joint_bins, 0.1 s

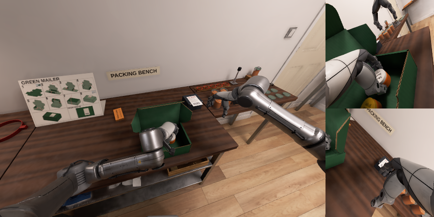R joints 32 62 -24 117 63 -72 18, 630 -321 934, 1 0 -100, 87 49 1, 85, tips 10 0 134, 25 101 136, 6 102 135, -12 102 132. L joints 34 22 -64 123 2 -78 52, 520 -65 842, 22 -14 -97, -81 52 -26, 50, tips 13 -14 134, 25 -77 136, 6 -84 135, -11 -79 131. Torso joints 680. Base. Camera 139 -5 1387, 75 -2 -66, -3 -100 0

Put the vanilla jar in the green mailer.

128 128 128 128 128 128 128 210 128 128 128 128 128 128 128 128 128 128 128 128 127 128 127 126 127 131 128 87 128 128 128 128 128 128 128 128 128 128 128 128 128 128 128 128
